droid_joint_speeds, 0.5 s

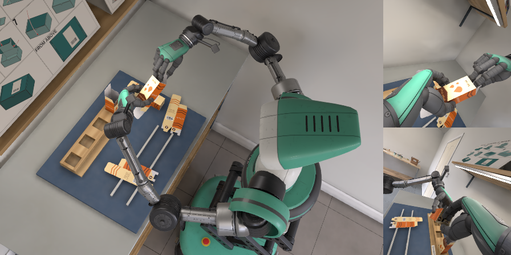R joints 100 50 -61 93 118 -60 -14, 536 -73 1198, 6 48 -88, 47 76 45, 14, tips 15 32 124, 23 61 126, 6 61 126, -10 40 66, -22 39 59. L joints 76 20 -29 78 91 -82 44, 563 -1 1155, -46 -76 -46, -88 44 16, 37, tips 16 -21 124, 24 -73 125, 6 -73 125, -10 -43 56, -22 -42 51. Torso joints 222. Base. Camera 294 659 2336, 6 -47 -88, -90 -41 16

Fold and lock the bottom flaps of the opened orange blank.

[-0.60, 0.26, 0.31, 0.41, 0.28, 0.94, -0.38, 0.85, 0.000, 0.000, 0.000, 0.000, 0.000, 0.001, 0.000, 0.000, 0.000, 0.000, 0.000, 0.000, 0.000, 0.000, 0.000, -0.01, 0.00, 0.00, 0.00, 0.00, 0.00, -0.01, 0.77, -0.002, 0.002, 0.000, 0.001, -0.002, 0.001, 0.000, 0.000, 0.000, 0.000, 0.000, 0.000, 0.000, 0.000, 0.000, 0.002, 0.000, 0.000, 0.000]
